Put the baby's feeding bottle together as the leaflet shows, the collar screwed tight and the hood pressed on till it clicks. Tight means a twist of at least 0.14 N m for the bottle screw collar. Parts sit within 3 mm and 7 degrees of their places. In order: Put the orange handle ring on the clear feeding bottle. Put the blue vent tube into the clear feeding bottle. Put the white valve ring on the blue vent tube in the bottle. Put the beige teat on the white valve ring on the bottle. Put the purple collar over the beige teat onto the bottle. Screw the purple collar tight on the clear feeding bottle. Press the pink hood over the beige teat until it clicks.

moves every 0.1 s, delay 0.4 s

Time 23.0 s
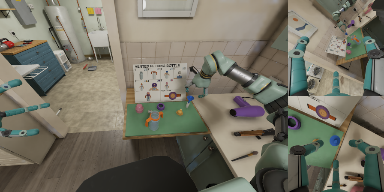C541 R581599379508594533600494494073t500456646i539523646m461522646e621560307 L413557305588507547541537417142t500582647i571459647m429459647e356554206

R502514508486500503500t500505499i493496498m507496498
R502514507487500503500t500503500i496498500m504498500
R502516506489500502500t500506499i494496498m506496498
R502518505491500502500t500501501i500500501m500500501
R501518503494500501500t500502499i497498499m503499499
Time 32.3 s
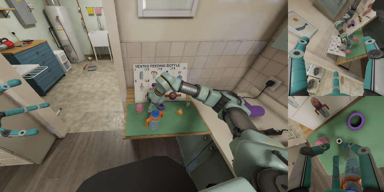C541 R513619367481593532551537423037t500473646i524513647m477513646e590577327 L413557304588507547541537417142t500582647i571459647m429459647e357553206

hold
hold
hold
R499511503
R497523508
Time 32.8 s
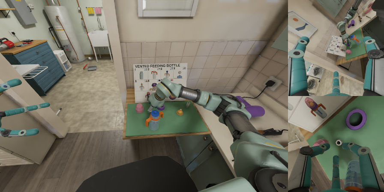C541 R513623368479591535546541421037t500473646i524513647m477513646e592580325 L413557305588507547541537417142t500582647i571459647m429459647e357554206

R495532511
R494533511
R495527509
R496521506e492508500
R498511504
hold
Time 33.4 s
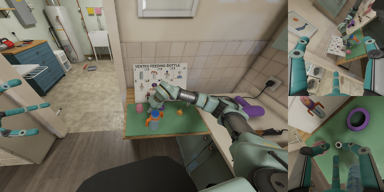C541 R512629370479591536546541421037t500473646i524513647m477513646e590584324 L413557305588507547541537417142t500582647i571459647m429459647e357554206

R501500500
hold
hold
Rt500508501i492496500m506497501
Rt500511500i489494500m509495500
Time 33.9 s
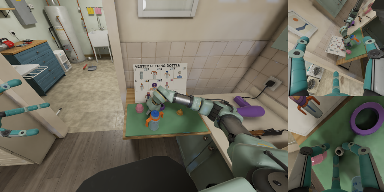C541 R510637373479591536546541421037t500473646i524513647m477513646e588587324 L413557305588507547541537417142t500582647i571459647m429459647e357554206

Rt500511500i489494500m510494500
Rt500503498i496498498m504498498
Rt500503497i492496495m508496495
Rt500506496i487494492m513494492
Ri486494493m514494493
Ri487496494
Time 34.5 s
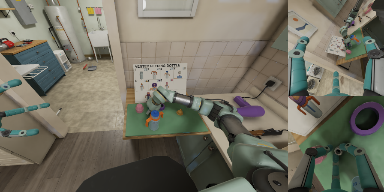C541 R511638373479591536546541421021t500484647i518509648m482509648e588587324 L413557305588507547541537417142t500582647i571459647m429459647e357554206

hold
hold
R501490499i487498494
R501474499500501500500
R501455495500502499500
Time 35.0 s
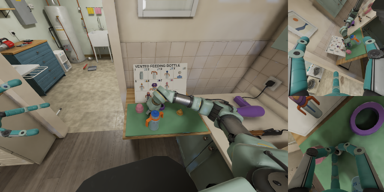C541 R511638373479591536546541421015t500489643i517505645m482506645e588587324 L413557305588507547541537417142t500582647i571459647m429459647e357554206

R502441488499504499500
R504435478498505499500i488498495
R506435468498506499500e505454511
R508439459498507499500m512498495e508455508
R510445452498507499500e506456506
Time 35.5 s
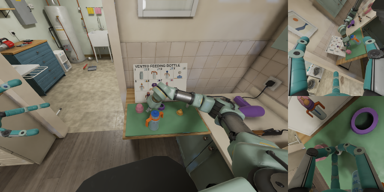C541 R511629372480591536545541421014t500490643i516504645m483505645e588584325 L413557305588507547541537417142t500582647i571459647m429459647e357554206

R510456448498507499500
R510470447498506499500
R509484453498505499500
R508493464
R506498477499502500500
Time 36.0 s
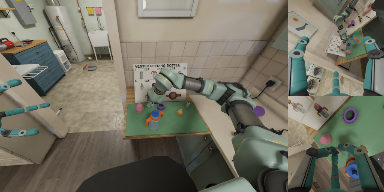C541 R513605358484592536538539416013t500490642i516504645m483505645e590567329 L413557304588507547541537417142t500582647i571459647m429459647e357554206

R504499487
R502499493499501500500
hold
hold
hold
